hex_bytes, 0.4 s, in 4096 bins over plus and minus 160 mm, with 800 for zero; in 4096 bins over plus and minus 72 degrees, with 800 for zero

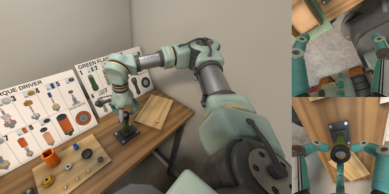R -92 451 419, 0 100 0, -1 0 100, 50, tips 0 -33 134, 28 16 134, -28 16 133. L -293 211 -60, 0 100 0, 72 0 70, 142, tips 0 82 147, 71 -41 147, -71 -41 147. Base. Head -44 39. Camera 577, 0 63 78, 100 0 0

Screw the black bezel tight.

7FE8007F9801801591B968008427F87BC7D47FD84A7D77F5800800800800800800000800800800800800800800800800800800800800800
